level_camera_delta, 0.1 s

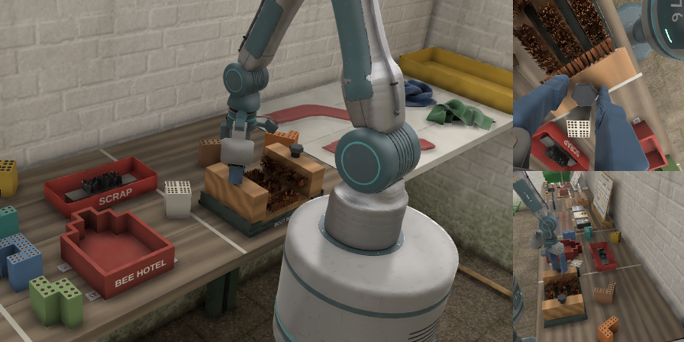R 27 716 1265, 0 100 -1, -5 -1 -100, 48. Base. Camera 843, 5 48 88, 99 -11 0

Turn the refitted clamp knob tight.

R512500502500440500500 B500500500
